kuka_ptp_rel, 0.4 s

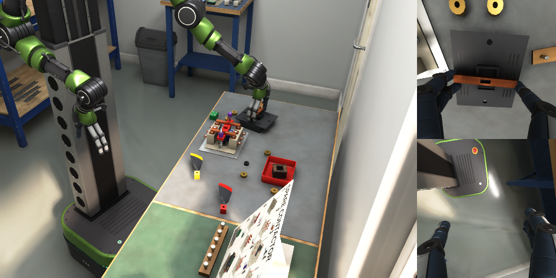R joints -7 -31 106 6 -111 11, 175 -201 888, 4 -1 -100, 100 -5 4, 126, tips 0 -75 146, 12 74 147, -12 74 147. L joints 23 22 35 -49 -52 -81, 488 464 807, 0 0 -100, -3 100 0, 96, tips 0 57 146, 12 -60 146, -12 -52 147. Torso joints 840. Base. Camera 1188 -874 1732, -48 66 -58, 80 60 2

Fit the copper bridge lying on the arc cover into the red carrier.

R: PTP_REL {A1 0.08, A2 -0.10, A3 0.06, A4 -0.04, A5 0.07, A6 -0.09}
L: PTP_REL {A1 -0.37, A2 -6.23, A3 15.93, A4 4.98, A5 -5.97, A6 -9.54}
L: GRIP(77.1)
L: SET_thumb({thumb_x 0.0, thumb_y 2.7, thumb_z -1.1})
L: SET_index({index_x 0.0, index_y 0.3, index_z -1.1})
L: SET_middle({middle_x 0.0, middle_y -0.3, middle_z -0.4})
